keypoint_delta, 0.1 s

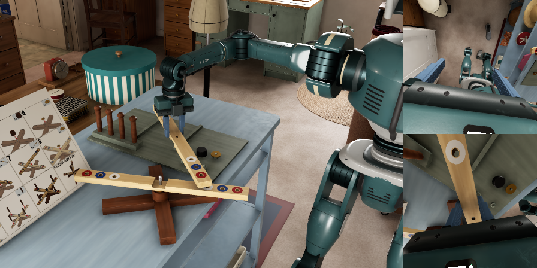R -71 639 1117, 0 100 0, 94 0 34, 35. L 520 340 664, 0 100 0, -82 0 57, 110. Base. Camera 1604, 1 50 87, 100 -2 0

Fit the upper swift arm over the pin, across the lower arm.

R502490451531500512466500482 L500500500
